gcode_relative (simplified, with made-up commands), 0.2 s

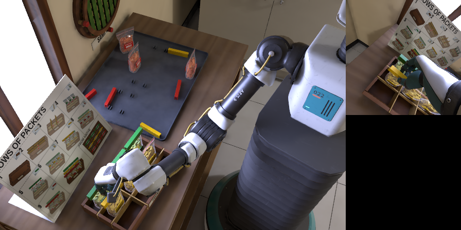R 548 -408 944, 4 14 -99, 24 -96 -13, 8, tips 17 37 125, 23 61 123, 4 58 121, -10 40 66, -22 39 60. Base. Camera 821 22 2044, -47 -34 -82, -59 81 0

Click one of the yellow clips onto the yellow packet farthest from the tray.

G91 G1 X0.6 Y-0.7 Z8.9 A0.0 B0.0 C0.0 S0.5
